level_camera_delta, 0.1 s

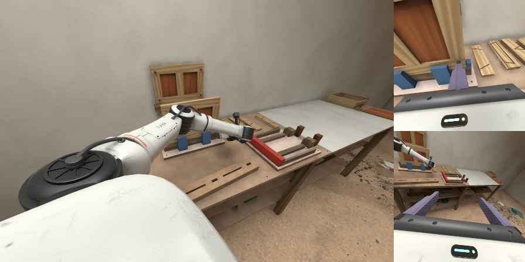R 438 122 -203, 18 37 91, 98 -18 -12, 128. L 123 440 682, -34 47 81, 92 1 39, 0. Base. Head 57 33. Camera 541, 0 54 84, 100 0 0

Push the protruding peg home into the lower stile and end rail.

R499499503500500500500 L497501502501499500500 B500500500
